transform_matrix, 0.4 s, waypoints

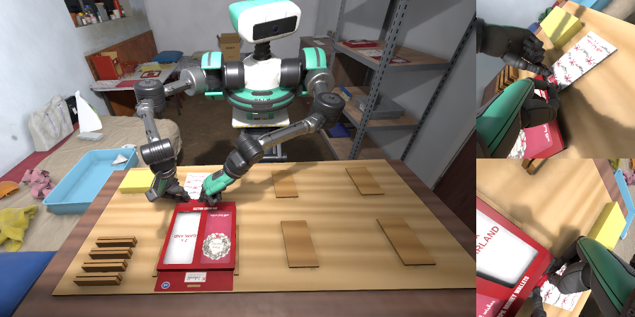R 561 -267 36, -26 52 -82, -12 -86 -50, 0, tips 15 39 124, 17 50 125, 6 45 63, -10 43 56, -22 42 51. L 573 -157 29, 7 3 -100, -3 100 3, 0, tips 33 -78 94, 29 -110 123, 5 -40 64, -10 -38 59, -22 -38 55. Base. Camera 1025 -60 542, -79 -5 -60, -3 100 -5
right matrix: 0.958 -0.122 -0.259 0.561 0.031 -0.855 0.517 -0.267 -0.285 -0.503 -0.816 0.036; gripper: 0.000; thumb: 0.015 0.039 0.124; index: 0.017 0.050 0.125; middle: 0.006 0.045 0.063; ring: -0.010 0.043 0.056; little: -0.022 0.042 0.051
left matrix: -0.997 -0.027 0.068 0.573 -0.025 0.999 0.031 -0.157 -0.068 0.029 -0.997 0.029; gripper: 0.000; thumb: 0.033 -0.078 0.094; index: 0.029 -0.110 0.123; middle: 0.005 -0.040 0.064; ring: -0.010 -0.038 0.059; little: -0.022 -0.038 0.055
base: 0.000 0.000 0.000

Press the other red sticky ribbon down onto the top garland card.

right matrix: 0.958 -0.123 -0.261 0.562 0.031 -0.855 0.518 -0.267 -0.286 -0.504 -0.815 0.036; thumb: 0.018 0.049 0.120; index: 0.019 0.041 0.121; ring: -0.011 0.043 0.055; little: -0.021 0.041 0.051
left matrix: -0.997 -0.027 0.067 0.573 -0.023 0.998 0.053 -0.156 -0.068 0.051 -0.996 0.022; index: 0.029 -0.112 0.118; ring: -0.010 -0.037 0.059; little: -0.021 -0.037 0.055
